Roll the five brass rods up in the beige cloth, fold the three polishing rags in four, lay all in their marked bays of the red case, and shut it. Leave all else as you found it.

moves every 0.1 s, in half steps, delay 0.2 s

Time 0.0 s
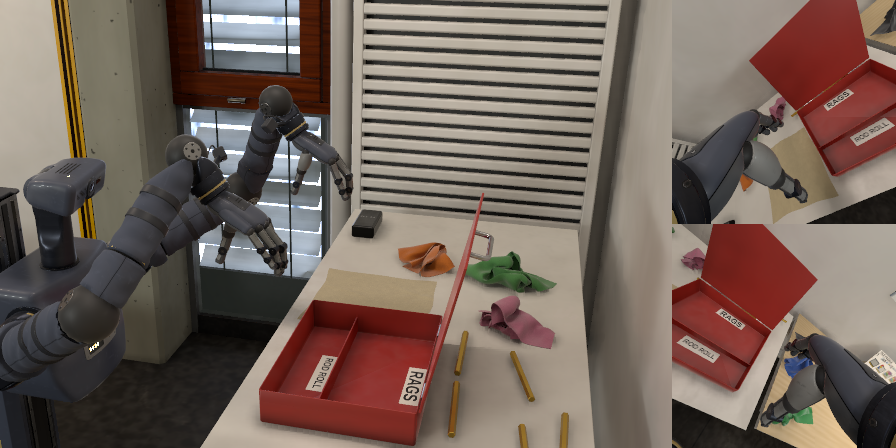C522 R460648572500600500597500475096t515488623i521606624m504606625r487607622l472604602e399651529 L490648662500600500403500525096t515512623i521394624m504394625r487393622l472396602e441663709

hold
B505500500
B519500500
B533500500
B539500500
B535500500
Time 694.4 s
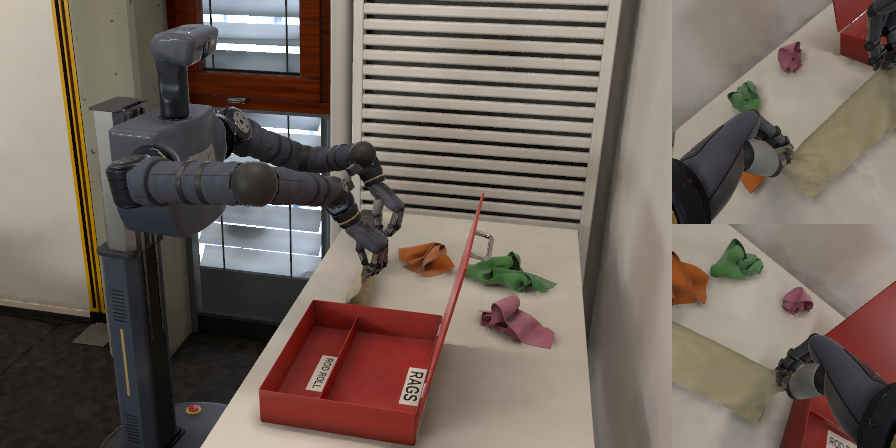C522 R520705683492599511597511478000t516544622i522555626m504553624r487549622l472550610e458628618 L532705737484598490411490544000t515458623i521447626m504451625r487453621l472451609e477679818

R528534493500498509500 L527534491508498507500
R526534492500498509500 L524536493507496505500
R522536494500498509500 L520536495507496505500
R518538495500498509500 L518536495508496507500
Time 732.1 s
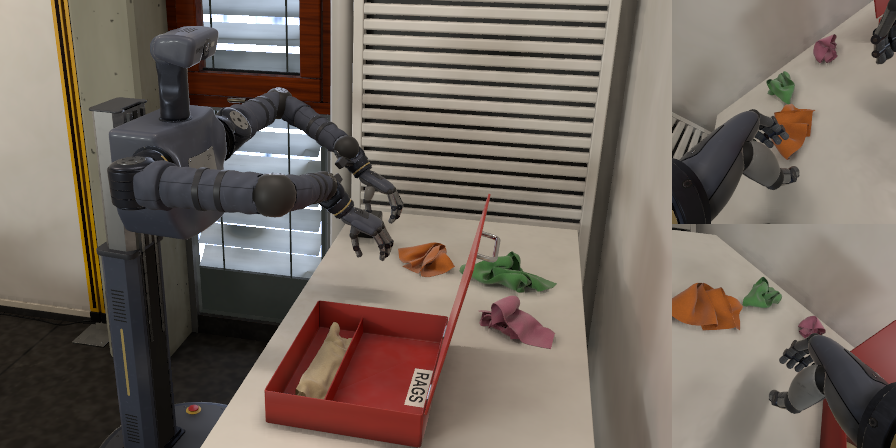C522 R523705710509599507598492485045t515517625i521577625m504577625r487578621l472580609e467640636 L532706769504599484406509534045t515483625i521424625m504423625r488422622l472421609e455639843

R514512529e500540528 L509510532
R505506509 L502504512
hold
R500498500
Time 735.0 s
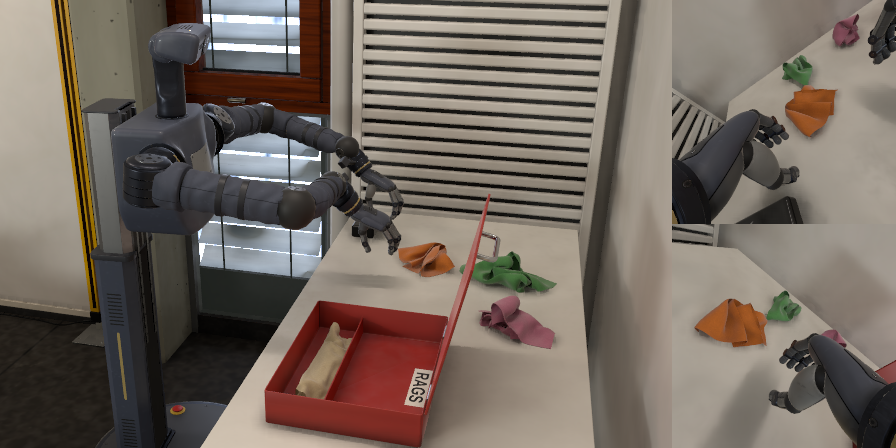C522 R528710727511599509599490491045t515517625i521577625m504577625r487578621l472580609e476652648 L534710787505599484405510529045t515483625i521424625m504423625r488422622l472421609e443654848

R508500454498510501500 L527498450500508500500e539526475 B497500524
R508500454500510500500 L525502451500508500500e539524475 B497500524
R506500455500510500500 L526500453500510500500 B497500524
R507498452500510500500 L528498452500510500500 B497500524
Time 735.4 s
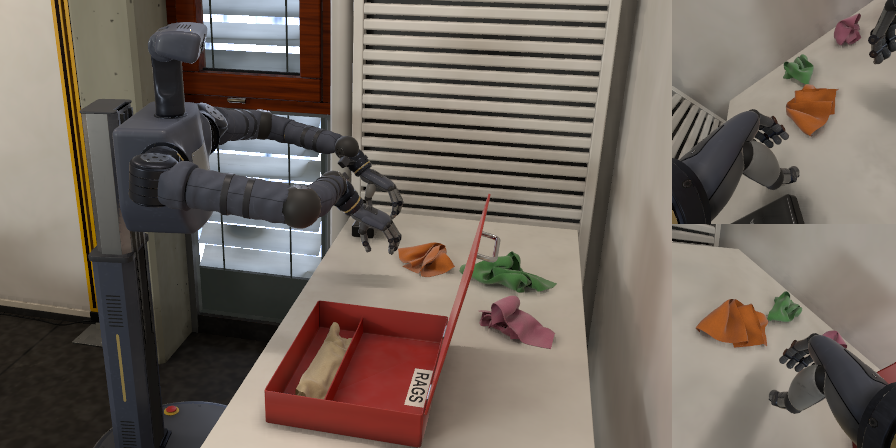C522 R528710728511599508599490491045t515517625i521577625m504577625r487578621l472580609e479651648 L534710787505599484405510528045t515483625i521424625m504423625r488422622l472421609e442659847

R509500451500510500500 L529498449499510498500 B497500525
R509500451500510500500 L529500449499508498500 B497500525
R507500452500508500500 L527500450500508500500 B497500524
R507500452500508500500 L527500450502510499500 B497500523
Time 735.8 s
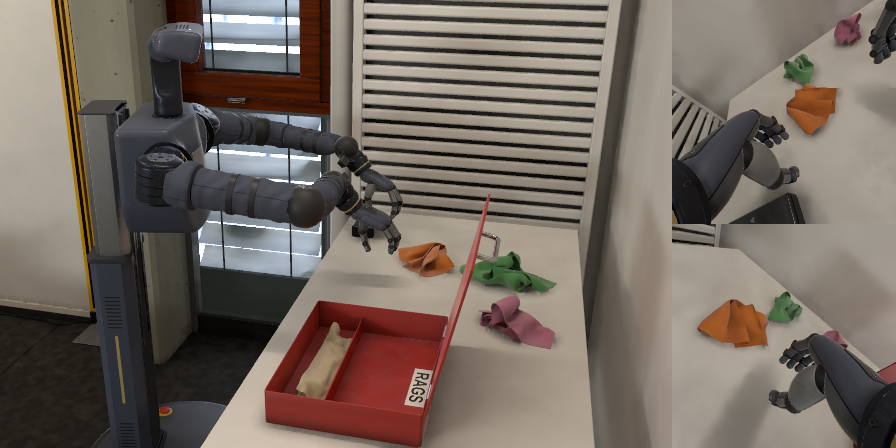C522 R528710728511599508599490491045t515517625i521577625m504577625r487578621l472580609e482651648 L534710788506598484405510528045t515483625i521424625m504423625r488422622l472421609e440664846

R509500451500510500500 L529500449502510499500 B497500523
R507500452500510500500 L529500449500510500500 B497500523
R506500455500510500500 L526498453500510500500 B497500523
R507500457498508501500 L524500454500508500500 B497500523
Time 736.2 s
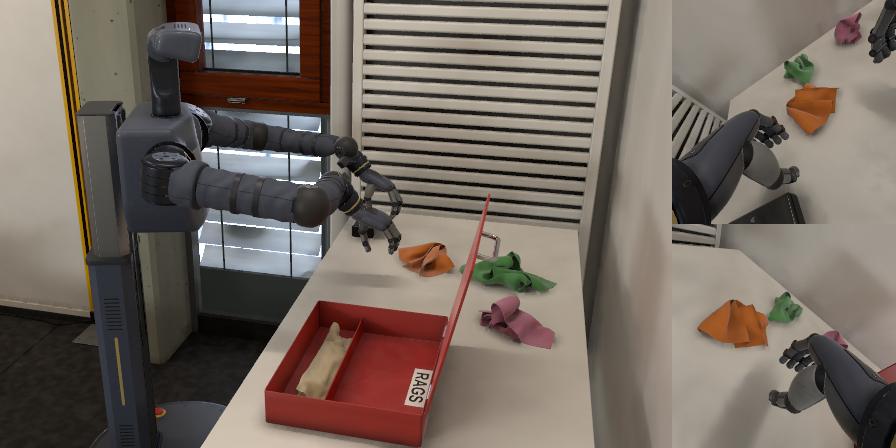C522 R528710728511599509599490491045t515517625i521577625m504577625r487578621l472580609e484650647 L534710788506599484405510528045t515483625i521424625m504423625r488422622l472421609e439667843

R507500457498508501500 L526500453499508498500 B497500522
R506498455500510500500e491506468 L526498453499508498500 B498500520
R506500455500510500500 L524498454500508500500 B498500519
R507502457500508500500 L525500456500508500500 B498500519
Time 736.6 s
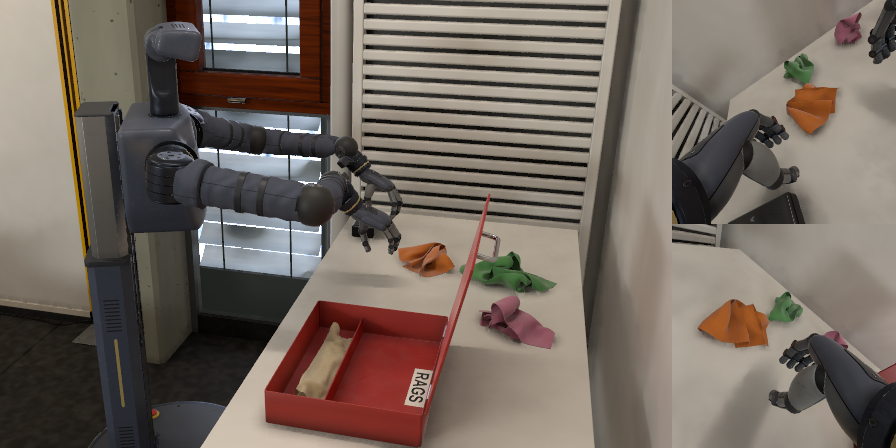C522 R528710728511599508599490491045t515517625i521577625m504577625r487578621l472580609e487650647 L534710788506599484405510528045t515483625i521424625m504423625r488422622l472421609e437669840

R505500460500508500500 L522500458500508500500 B497500518
R505498465500508500500 L519500461500508500500 B498500517
R505498465500506500500 L518500462500508500500 B498500516
R506500467500506500500 L520500466500506500500 B498500515
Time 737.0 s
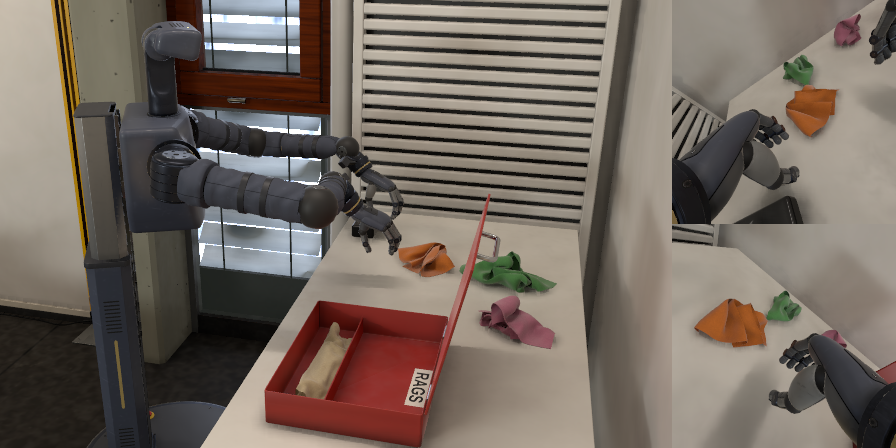C522 R528710727511599508599490490045t515517625i521577625m504577625r487578621l472580609e488650646 L534710787505599484405510529045t515483625i521424625m504423625r488422622l472421609e437670837

R504502468500506500500 L520500466502506499500 B498500514
R503500468500506500500 L517498469501506497500 B499500513
R503500473500506500500 L514498471499506498500e521496484 B499500511
R502500476500506500500 L513500474500504500500e519494485 B499500510
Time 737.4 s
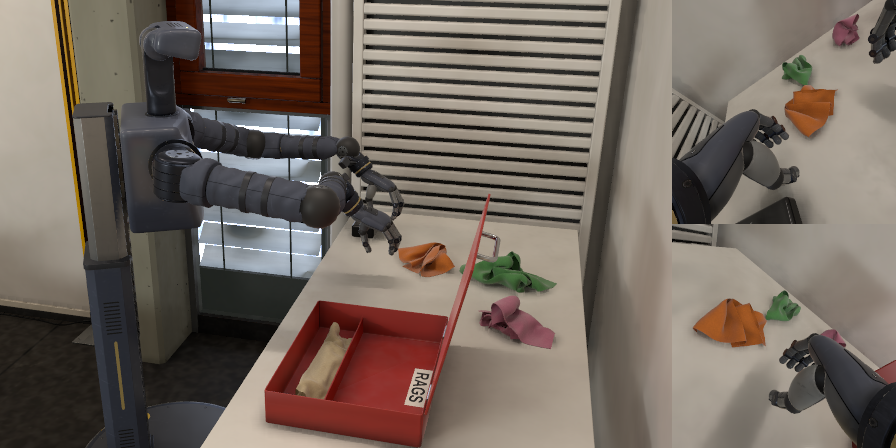C522 R528710727511599508599490490045t515517625i521577625m504577625r487578621l472580609e489650646 L534710786505599484405510530045t515483625i521424625m504423625r488422622l472421609e436671834

R503500477 L513500474500504500500 B499500508
R503500477498504501500 L510500478500504500500 B499500507
R502500483498504501500 L510498481500504500500 B499500506
R501500486500504500500 L506500487 B499500505
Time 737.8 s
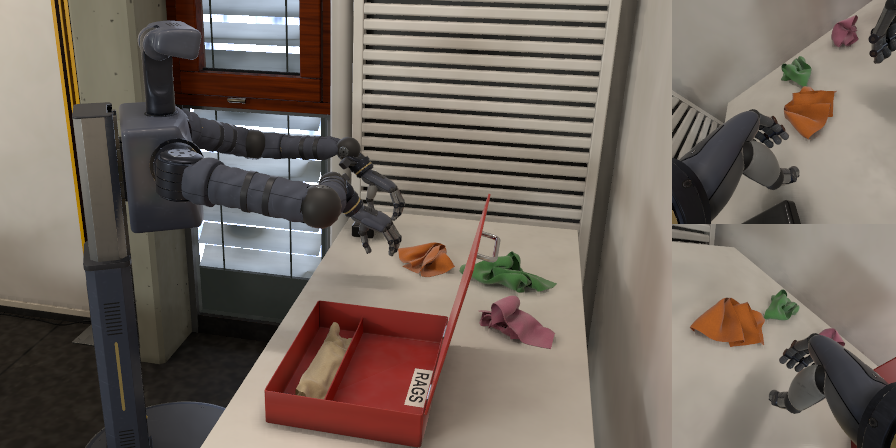C522 R529710725511599508599490489045t515517625i521577625m504577625r487578621l472580609e490650644 L535710785505599484405510530045t515483625i521424625m504423625r488422622l472421609e436670832

R500500488 L505500488500502500500
R500500491 L505500488500502500500 B500500501
R500500493500502500500 L504500491
R501500495 L501500495
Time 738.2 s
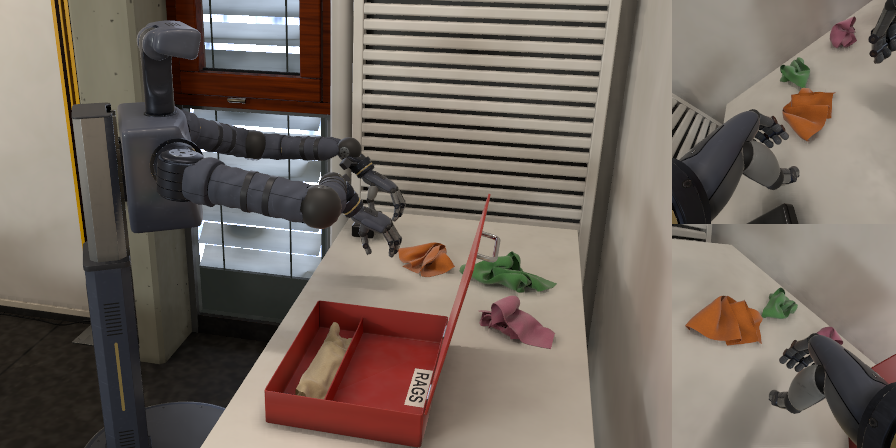C522 R528710724511599508599490488045t515517625i521577625m504577625r487578621l472580609e490649644 L535710784505599484405510531045t515483625i521424625m504423625r488422622l472421609e437670830

R500500496 L501500497
L501500497500502500500
hold
hold
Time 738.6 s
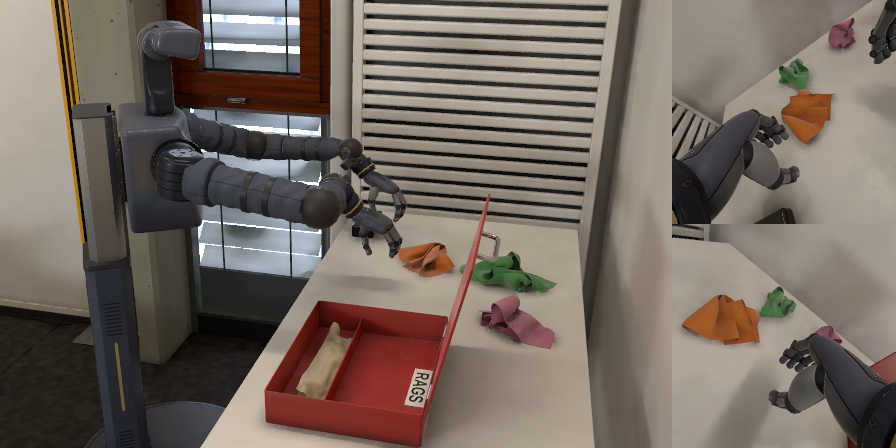C522 R529710723511599508599490487045t515517625i521577625m504577625r487578621l472580609e489649643 L536710782505599484406510531045t515483625i521424625m504423625r488422622l472421609e437670829

hold
hold
R508502502501494497500t500504500i500495500m500496500r500495500l500495500 L501502497499500498500t500495500i500504500m500504500r500505500l500505500
R519506505500488493500t501512498i500495499m500498499 L502506492499502494500t501489498i500505499m500503499
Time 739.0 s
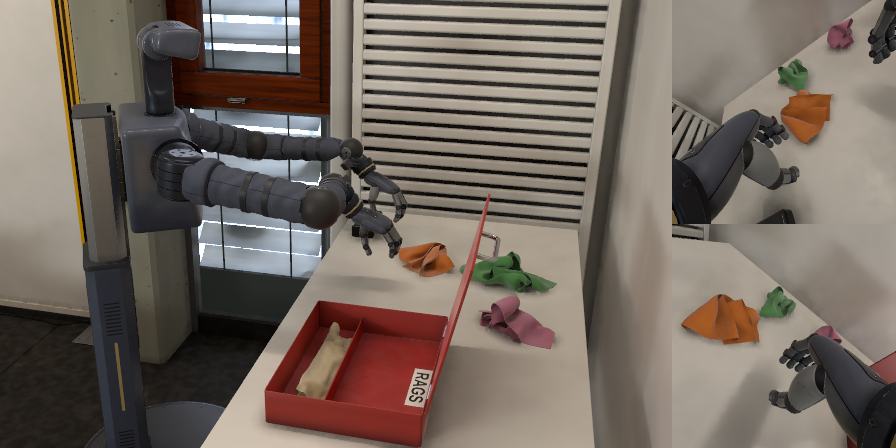C522 R529710723511599508599490487045t515517625i521577625m504577625r487578621l472580609e489649643 L536710782505599484406510532045t515483625i521424625m504423625r488422622l472421609e438670829

R530510508501482490500t500504500i500497500m500497500r500497500l500497500 L505510485497504490500t500496500i500503500m500503500r500503500l500504500
R539512512500476488500t501510498i500496499m500498500r500499500l500499500 L507510484496504489500t501490498i500505499m500503499r500501500
R541514511502474487500t501518495i500490498m500495499 L507512484498504488500t501480495i499511498m500506499
R537514513502474487500t500497500i500500501m500499500 L505516485498504488500t500497500i500502500m500501500
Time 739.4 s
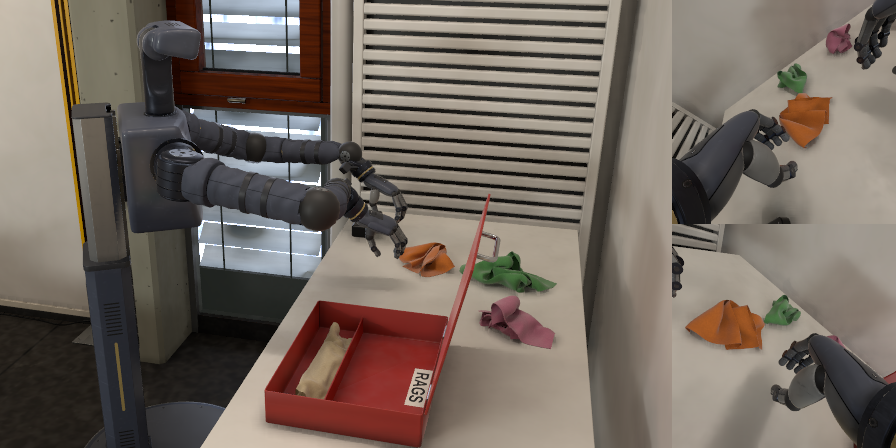C522 R534712724516598510599485498034t515524624i521573625m504574625r487573621l472575609e489650642 L537712780510598482407515534034t515476624i521428625m504426625r488427622l472425609e437672829

R535516512501474486500i500503501 L505516485495504487500t499509502i500496501m500499501
R532516512503474485500t499486503m500502501 L506516487495504487500
R531518510504474486500 L506518490498504488500
R529518511502476487500 L506518490498504488500
